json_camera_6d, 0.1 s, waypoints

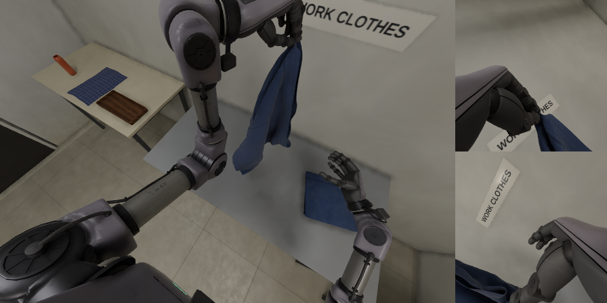R 363 47 538, -75 -59 30, 66 -67 34, 84, tips 15 -3 124, 25 96 126, 5 97 125, -15 97 122, -38 92 108. L 138 -239 317, 71 5 70, -60 55 58, 0, tips 14 -38 123, 21 -50 126, 5 -49 125, -11 -47 122, -28 -49 109. Base. Head 31 63. Camera 935, 0 -45 -89
{"right": {"position": [0.363, 0.047, 0.538], "rotation": [-0.002, -0.454, -0.891, 0.663, -0.668, 0.338], "gripper": 0.084, "thumb": [0.015, -0.003, 0.124], "index": [0.025, 0.096, 0.126], "middle": [0.005, 0.097, 0.125], "ring": [-0.015, 0.097, 0.122], "little": [-0.038, 0.092, 0.108]}, "left": {"position": [0.138, -0.239, 0.317], "rotation": [0.354, 0.834, -0.423, -0.605, 0.550, 0.577], "gripper": 0.000, "thumb": [0.014, -0.038, 0.123], "index": [0.021, -0.050, 0.126], "middle": [0.005, -0.049, 0.125], "ring": [-0.011, -0.047, 0.122], "little": [-0.028, -0.049, 0.109]}, "base": [0.000, 0.000, 0.000], "head": [0.545, 1.101]}

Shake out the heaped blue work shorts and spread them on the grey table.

{"right": {"position": [0.363, 0.047, 0.538], "rotation": [-0.002, -0.454, -0.891, 0.663, -0.668, 0.338], "gripper": 0.085, "thumb": [0.015, -0.003, 0.124], "index": [0.025, 0.096, 0.126], "middle": [0.005, 0.097, 0.125], "ring": [-0.015, 0.097, 0.122], "little": [-0.038, 0.095, 0.106]}, "left": {"position": [0.138, -0.239, 0.316], "rotation": [0.354, 0.834, -0.423, -0.604, 0.549, 0.577], "gripper": 0.000, "thumb": [0.020, -0.074, 0.105], "index": [0.019, -0.026, 0.113], "middle": [0.005, -0.037, 0.119], "ring": [-0.010, -0.047, 0.122], "little": [-0.029, -0.048, 0.109]}, "base": [-0.001, 0.000, 0.000], "head": [0.545, 1.101]}
